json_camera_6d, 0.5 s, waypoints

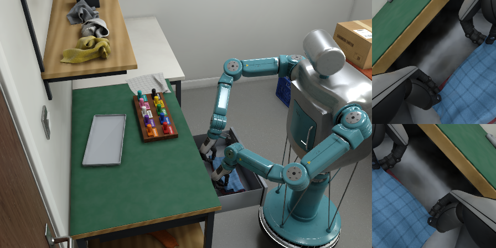R 135 178 1768, 35 67 65, -89 47 0, 2, tips 15 44 122, 21 58 124, 4 64 124. L 180 287 1626, 36 70 62, 92 -39 -10, 1, tips 16 -41 123, 21 -55 124, 4 -58 124. Base. Camera 1901, 1 -79 -61
{"right": {"position": [0.135, 0.178, 1.768], "rotation": [0.307, 0.576, -0.757, -0.885, 0.466, -0.005], "gripper": 0.002, "thumb": [0.015, 0.044, 0.122], "index": [0.021, 0.058, 0.124], "middle": [0.004, 0.064, 0.124]}, "left": {"position": [0.180, 0.287, 1.626], "rotation": [-0.172, -0.601, 0.781, 0.917, -0.388, -0.097], "gripper": 0.001, "thumb": [0.016, -0.041, 0.123], "index": [0.021, -0.055, 0.124], "middle": [0.004, -0.058, 0.124]}, "base": [0.000, 0.000, 0.000]}

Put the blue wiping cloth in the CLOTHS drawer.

{"right": {"position": [0.135, 0.178, 1.768], "rotation": [0.308, 0.577, -0.757, -0.885, 0.466, -0.005], "gripper": 0.040, "thumb": [0.015, 0.019, 0.125], "index": [0.021, 0.075, 0.125], "middle": [0.004, 0.075, 0.125]}, "left": {"position": [0.180, 0.288, 1.626], "rotation": [-0.172, -0.600, 0.781, 0.916, -0.389, -0.096], "gripper": 0.040, "thumb": [0.016, -0.019, 0.125], "index": [0.021, -0.075, 0.125], "middle": [0.004, -0.074, 0.125]}, "base": [0.000, 0.000, 0.000]}
